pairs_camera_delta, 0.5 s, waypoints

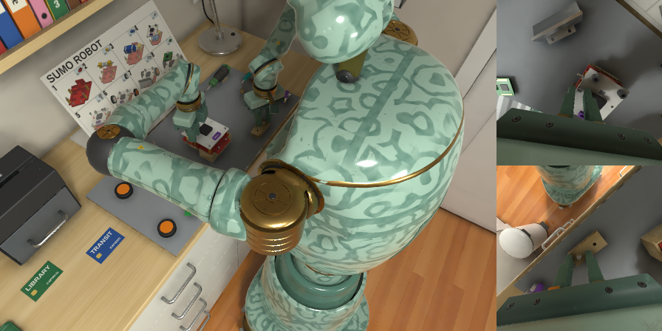R 47 -140 1151, 0 58 82, -88 39 -28, 24. L -153 -87 1049, 0 58 81, 27 -78 56, 16. Base. Camera 897, 1 -58 -82

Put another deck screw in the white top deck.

R: position x=+0 y=+0 z=+1 grip=-24 | L: position x=+0 y=-1 z=+0 rotation rx=+0.0 ry=-1.2 rz=-1.9 grip=+40 | base forward=+0 left=+0 turn_left=+0.1
